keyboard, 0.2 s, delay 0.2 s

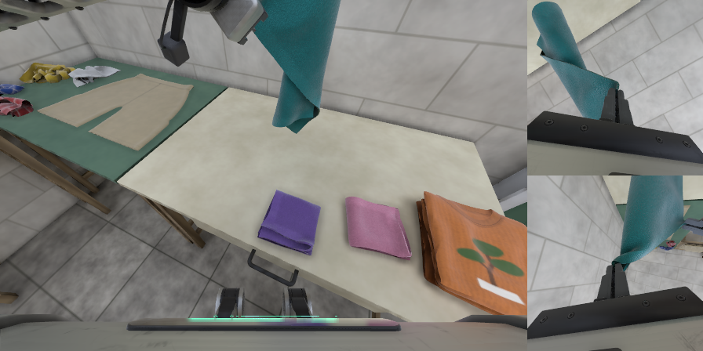R 149 -113 437, -54 47 70, -56 42 -71, 3. L -26 54 383, 26 35 90, -61 -67 43, 3. Base. Head 0 52. Camera 1237, 0 79 62, 100 0 0

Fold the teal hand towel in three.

R> d1 f3 s3 k5 e3 j6 x1 L> a9 r8 j2 x3
